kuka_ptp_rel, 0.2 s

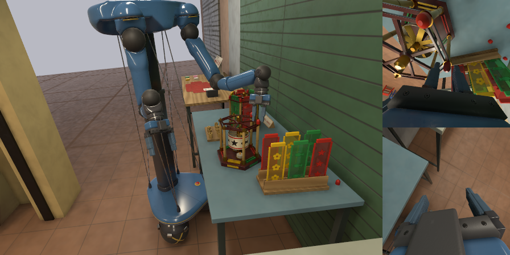R joints 31 -6 129 0 -92 -24, 424 -427 1007, 44 -27 -85, -18 -96 22, 94. L joints -12 34 78 17 -103 -60, 624 38 1006, 7 -30 -95, 97 23 0, 32. Torso joints 755. Base. Camera 1017 -905 1447, -60 68 -42, 77 63 -9

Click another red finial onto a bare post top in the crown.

L: PTP_REL {A1 0.62, A2 0.68, A3 2.64, A4 0.36, A5 -3.35, A6 0.44}
